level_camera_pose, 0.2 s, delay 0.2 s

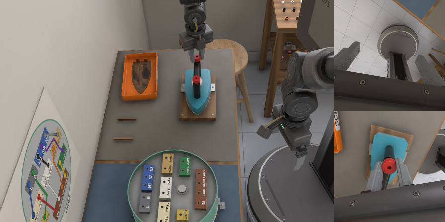R 14 1006 1044, 0 100 0, 92 0 38, 26. L 225 878 554, 0 100 0, -27 0 96, 110. Base. Camera 1930, -8 78 62, 100 10 0
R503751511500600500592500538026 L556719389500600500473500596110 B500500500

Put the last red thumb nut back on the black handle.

R504751511500600500583500445012 L556719388
